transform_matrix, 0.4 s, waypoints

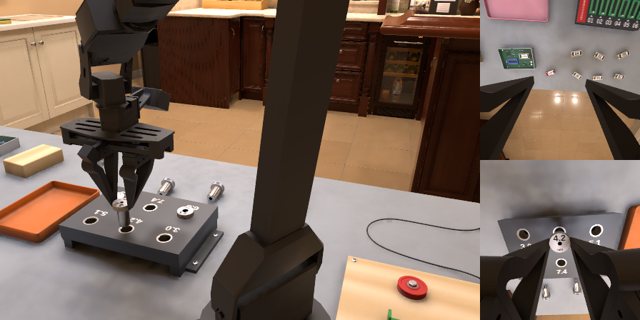R 203 -219 89, -1 0 -100, 0 100 0, 25. L 397 470 238, 1 -2 -100, 1 100 -2, 66. Camera -205 -539 370, 86 31 -41, 34 -94 1
right matrix: -1.000 -0.003 -0.010 0.203 -0.003 1.000 0.000 -0.219 0.010 0.000 -1.000 0.089; gripper: 0.025
left matrix: -1.000 0.009 0.008 0.397 0.009 1.000 -0.016 0.470 -0.008 -0.016 -1.000 0.238; gripper: 0.066

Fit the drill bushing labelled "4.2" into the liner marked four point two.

right matrix: -1.000 -0.003 -0.009 0.204 -0.003 1.000 0.000 -0.220 0.009 0.000 -1.000 0.085; gripper: 0.021
